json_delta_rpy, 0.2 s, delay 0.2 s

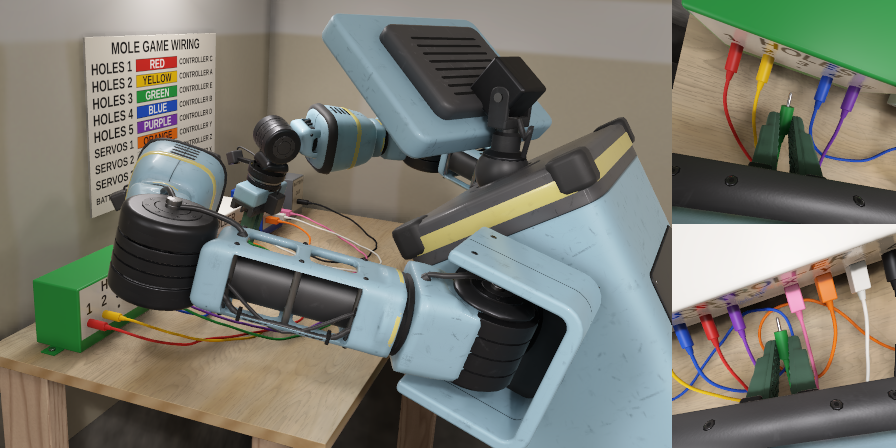R 645 -128 69, 29 1 -96, 6 -100 0, 11. L 597 175 70, 27 7 -96, 25 -97 0, 12. Base. Camera -98 927 506, 44 -85 -30, -88 -48 6

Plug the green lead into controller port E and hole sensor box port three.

{"right": {"position": {"x": 2.3, "y": 1.2, "z": -2.4}, "rotation": {"roll": 0.0, "pitch": -0.4, "yaw": 1.1}, "grip": 0.00}, "left": {"position": {"x": 1.6, "y": 0.0, "z": -1.9}, "rotation": {"roll": 0.0, "pitch": 0.0, "yaw": -0.6}, "grip": 0.00}}
